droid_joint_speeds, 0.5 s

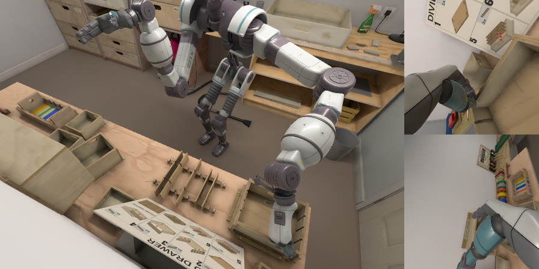R joints 70 -21 -4 132 -11 -91 96, 730 -39 539, 72 69 8, 67 -67 -32, 119, tips 21 -14 152, 30 130 154, 6 130 155. L joints 100 83 -84 80 41 -55 26, 664 887 110, -19 55 -81, -94 -34 -1, 0, tips 21 -52 153, 30 -67 154, 6 -68 154. Torso joints 421. Base. Camera 982 757 849, -46 -44 -77, -71 70 3

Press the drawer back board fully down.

[0.00, 0.00, 0.01, 0.01, 0.01, -0.01, 0.00, 0.00, 0.000, 0.000, 0.000, 0.000, 0.000, 0.000, 0.000, 0.000, 0.000, 0.04, 0.05, 0.06, 0.09, 0.04, -0.06, -0.10, 1.00, 0.000, 0.000, 0.000, 0.000, 0.000, 0.000, 0.000, 0.000, 0.000, 0.000, 0.000, 0.000, 0.000]
